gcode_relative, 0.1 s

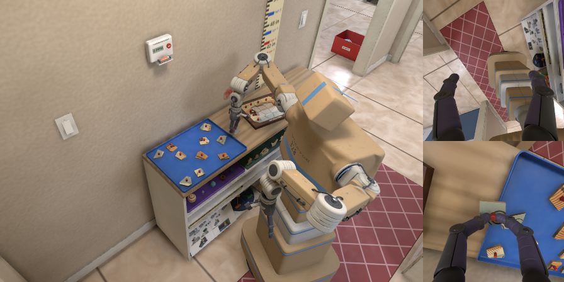R 232 -490 75, 1 0 -100, 76 65 1, 6, tips 0 -13 145, 0 11 146. L 368 162 182, 1 0 -100, 0 -100 0, 126, tips 0 75 146, 0 -74 147. Base. Camera 787 724 1286, -23 -67 -70, -95 31 1

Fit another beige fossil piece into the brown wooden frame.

T1 G91 G1 X-8.2 Y-4.0 Z0.5 A0.0 B0.4 C-0.8 S0.0
